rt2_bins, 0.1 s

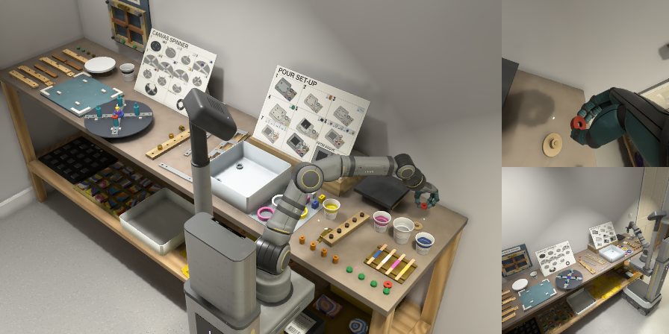R 573 -246 943, 1 0 -100, 77 -64 1, 18, tips 13 24 104, 20 55 105, 5 55 105. Base. Camera -923 -790 2248, 59 53 -61, 66 -75 -1

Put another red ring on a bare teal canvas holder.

0 117 128 136 128 128 128 243 128 129 127 128 128 128 128 127 127 128 128 128
